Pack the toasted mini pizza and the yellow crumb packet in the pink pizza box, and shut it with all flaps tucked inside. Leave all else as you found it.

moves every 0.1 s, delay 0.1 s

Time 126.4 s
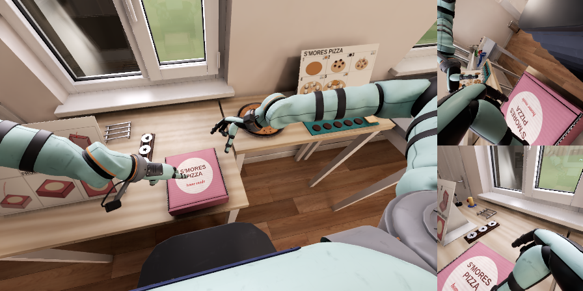C553 R498608330445573459453514587060t513489603i513589604m505537563e600549307 L461617299496598520403500477060t513510603i513411604m505463562e386525275 E488552

hold
hold
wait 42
R509503507501503499500t500505501i500491499
R518507518502507498500t500509500i500483490
R525510527502511497500t500511495i500484487
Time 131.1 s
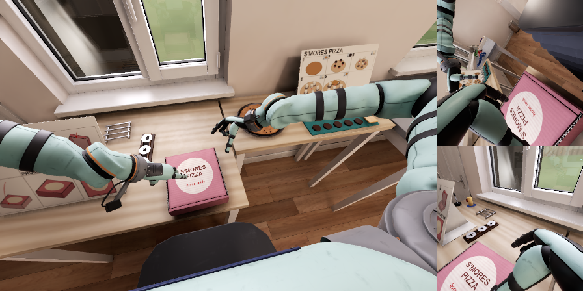C553 R500609331445573460454514588058t513491604i513586604m505537563e601549306 L461617299496598520403500477060t513510603i513411604m505463562e387525275 E488552

R530513532503514497500t499513489i500489490
R533515534503515496500t500511488i500497496
R533515535503514496500t500511491i500497499
R532514535504514496500t500504496i500497500
R532514535504515496500t500503498
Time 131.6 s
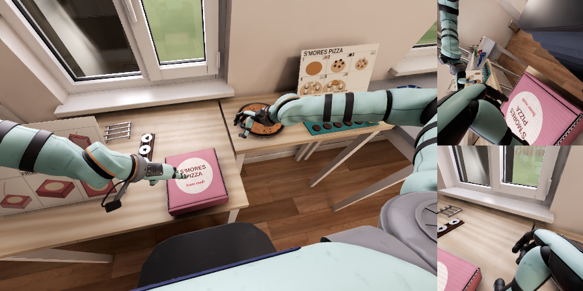C553 R516616350442578477478512597029t513510592i513567592m505537563e605551302 L461617299495598520403500477060t513510603i513411604m505463562e386525275 E488552

R532515535503515496500t500502499i500499500e500510499
R532515535503515495500t500505499i500497499m500500499e498510501
R532515535504515495500t500501500i500499500m500499500e497514501
R532514535504515496500e495515503
R531514535504515496500i500501500
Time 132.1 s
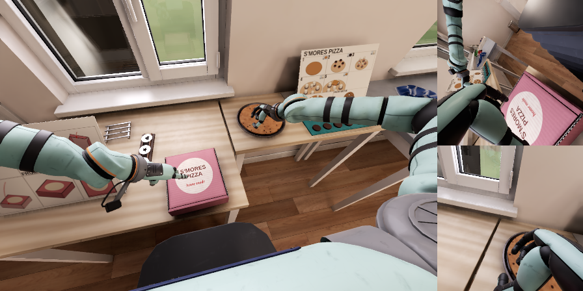C553 R534626370445583497506507600022t513515590i513564591m505537562e606557301 L461617299495598520403500477060t513510603i513411604m505463562e386525275 E488552

R530514534504514496500
R526511529503513496500m500501500
R520509521502510497500
R510504511502506498500
R502500503
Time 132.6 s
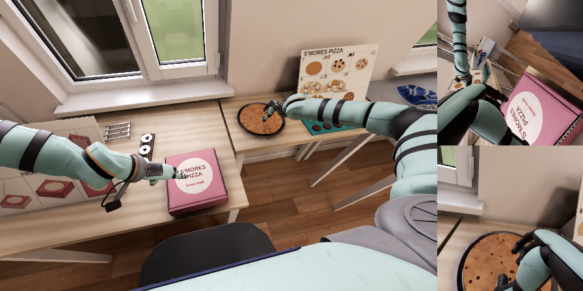C554 R550633387451586513529502596024t513514591i513565591m505537562e602564303 L461617299495598520403500477060t513510603i513411604m505463562e386525275 E488552

hold
hold
hold
hold
R500498499 B500504501
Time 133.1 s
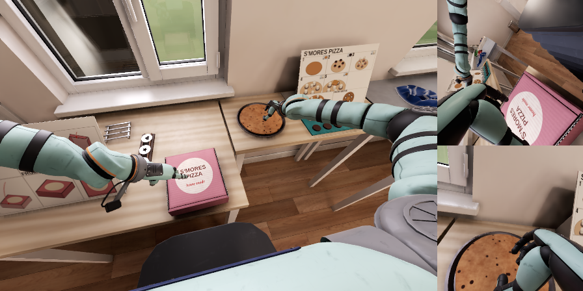C553 R550634389452587515531500595024t513514591i513565591m505537563e602565303 L461617299495598520403500477060t513510603i513411604m505463562e386525275 E488552

B499516505
B497532509
B496543511
B495546512
B496543512
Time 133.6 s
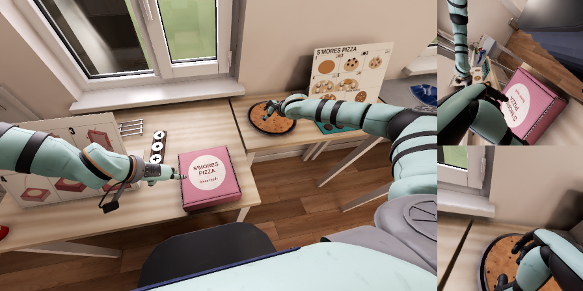C554 R548634388452586515531501595024t513514591i513565591m505537563e598565302 L459617299495598520403500477060t513510603i513411604m505463562e382525273 E488552

B497532509
B498516505
B500505507
B503504517
B505508531
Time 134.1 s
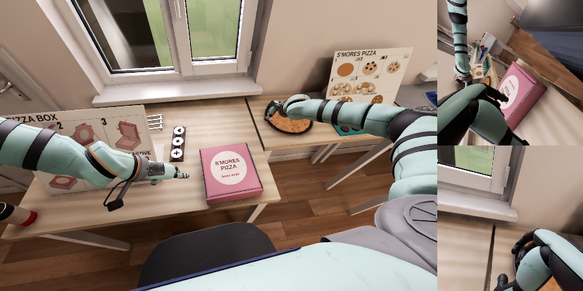C553 R552634389452586516531500595024t513514591i513565591m505537563e603565303 L462617300495598521403500477060t513510603i513411604m505463562e388525277 E488552

B506513544
B507518555
B509521563
B510522569
B509522571
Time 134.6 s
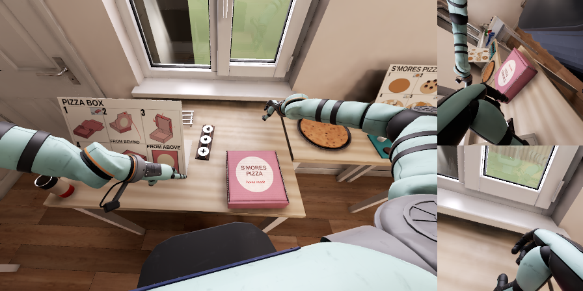C554 R550633389453587515531500595024t513514591i513565591m505537563e606565300 L460618299496598520403501477060t513510603i513411604m505463562e390525277 E488552

B509521570
B508520567
B508519560
B507516551
B505512540
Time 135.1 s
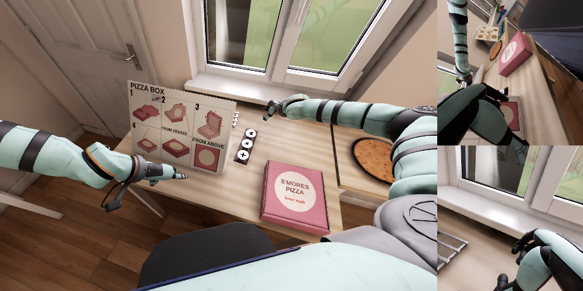C553 R550634389452587515531500595024t513514591i513565591m505537563e604565301 L461617299496598521403500477060t513510603i513411604m505463562e388525276 E488552

B504508527
B502504512
hold
hold
hold
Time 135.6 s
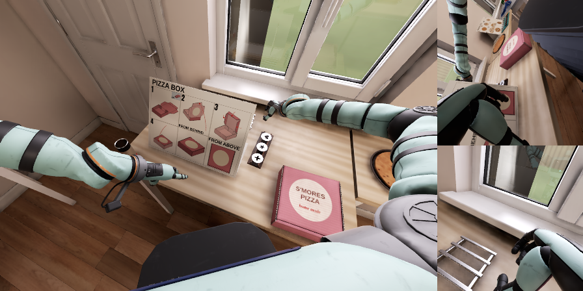C554 R551634389452587516531500595024t513514591i513565591m505537563e602565303 L461617299496598521403500477060t513510603i513411604m505463562e387525275 E488552

hold
hold
hold
hold
hold
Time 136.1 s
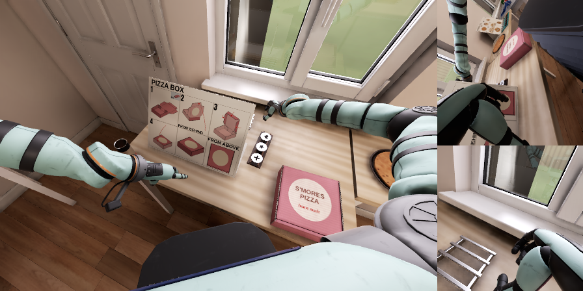C554 R550634389452587515531500595024t513514591i513565591m505537563e602565303 L461617299496598520403500477060t513510603i513411604m505463562e387525275 E488552

R497507499
R493518500
R490526502
R488530502
R488530501
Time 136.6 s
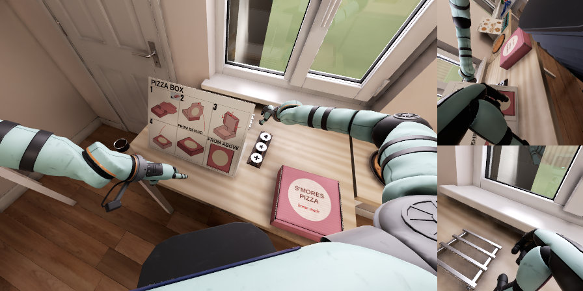C553 R547643390452586515531500595024t513514591i513565591m505537563e598571305 L461617299495598520403500477060t513510603i513411604m505463562e386525275 E488552

R489527501501501499500
R490521501
R490514502
R490507504
R489501507500501500500
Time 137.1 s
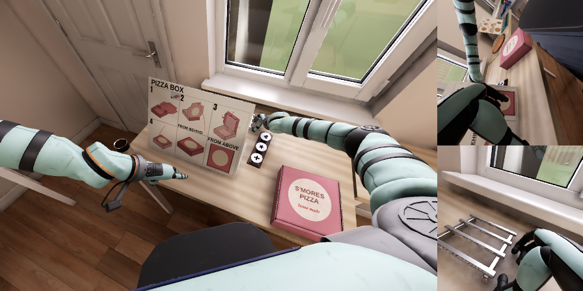C553 R541656391453587516532500595024t513514591i513565591m505537563e589582306 L461617299495598520403500477060t513510603i513411604m505463562e386525275 E488552

R489498509
R489497511
R490497512500501500500
R491497512t501501500e478497510
R490498511e477497510
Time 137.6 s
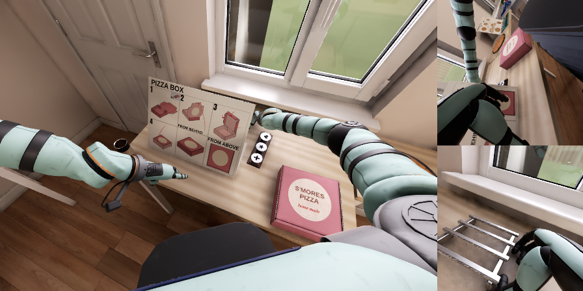C554 R536656397453587516533500594024t513514591i513565591m505537563e580583310 L461617299495598520403500477060t513510603i513411604m505463562e386525275 E488552

R490498510500501500500e477498508
R492498509e479500506
R494497507501501500500e482500504
R497497503t501500500
hold
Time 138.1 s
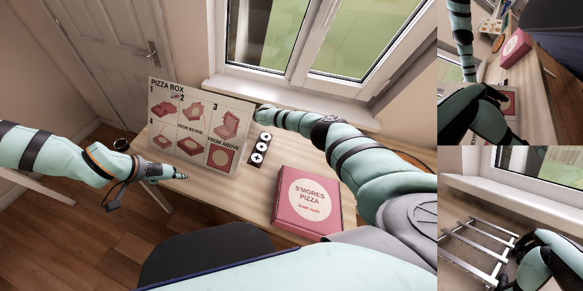C554 R532656403452586517534500594024t513514591i513565591m505537563e569582314 L461617299495598520403500477060t513510603i513411604m505463562e387525274 E488552

hold
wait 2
R500498497t501500499
hold
R500497497t501500500
Rt502500500
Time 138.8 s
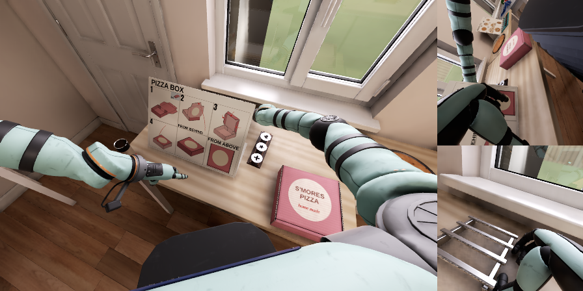C554 R532656403453586517534500594024t514514590i513565591m505537563e569582314 L461617299496598520403500477060t513510603i513411604m505463562e386525275 E488552

Rt499500501i500498500
Rt499503500i500496499m500500497
R502497497t499501502i500498502
R507496495t501494510i499509511m500500499
R513490491t500482514i499523514m500500502
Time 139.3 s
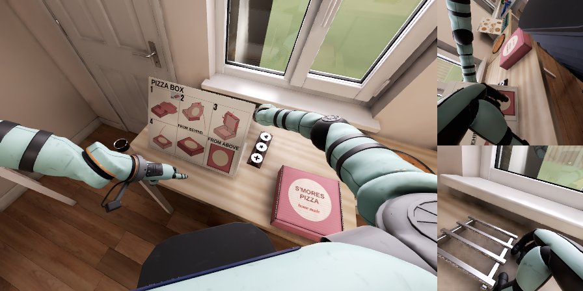C554 R532656403453586517534500594021t513516591i514562591m505537560e570581314 L461617299496598520403500477060t513510603i513411604m505463562e387525275 E488552

R518480487t499476509i500523508
R521472483500500502500t500482503
R522466480t500491500i501505499
R523466476501500503500t499496499
R523466473501500503500i500503499
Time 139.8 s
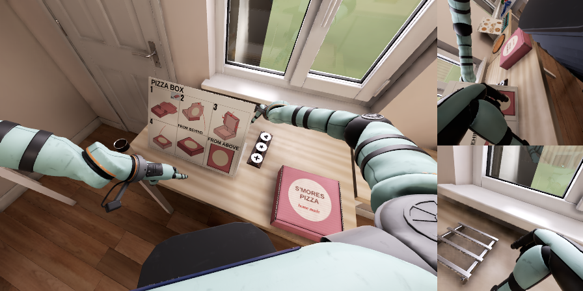C554 R541646397452586518535500594057t514492604i513585605m505537562e589575309 L461617299496598520403500477060t513510603i513411604m505463562e386525274 E488552

R523468469501499504500e539474478
R524470466501499504500e537473474
R524471464500499504500
R524471463500499505500
R521474466501500504500
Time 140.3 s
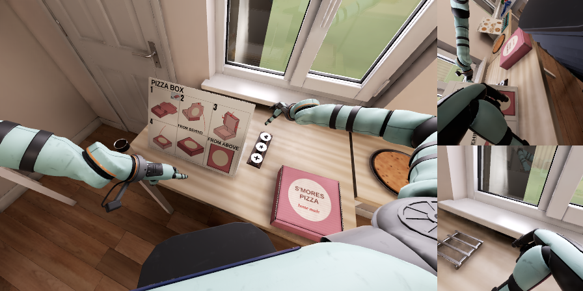C553 R554629382447582521535499594061t513489603i513589604m505537562e611562294 L461617299496598520403500477060t513510603i513411604m505463562e386525275 E488552

R517478472501500503500
R511485481500499503500
R504492491
hold
hold
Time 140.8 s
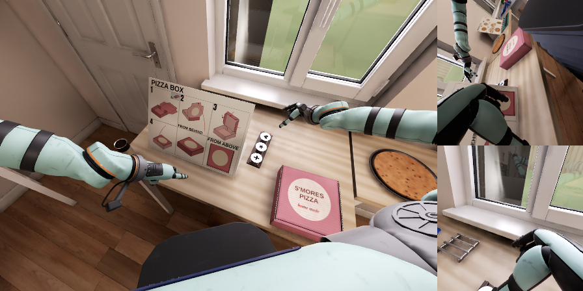C553 R563618368442579522535500594061t512489603i513589604m505537562e620553283 L461618300495598521403500477060t513510603i513411604m505463562e386525275 E488552

R500499499
hold
hold
hold
hold
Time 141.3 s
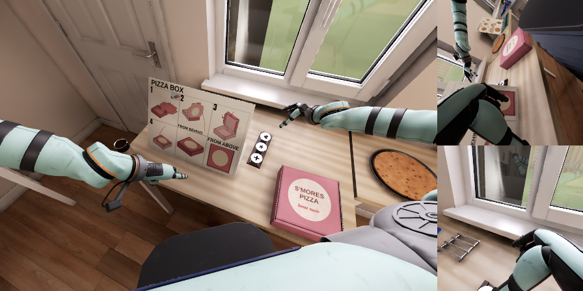C553 R563618368442579521534500594061t512489603i513589604m505537562e620552283 L461617299495598520403500477060t513510603i513411604m505463562e386525275 E488552

hold
hold
hold
hold
hold
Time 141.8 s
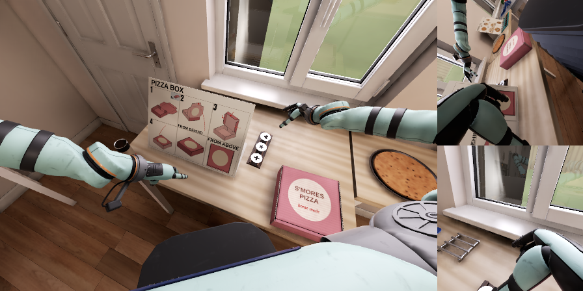C553 R563618368442579521534500594061t512489603i513589604m505537562e620553283 L461618300495598520403500477060t513510603i513411604m505463562e386525275 E488552

hold
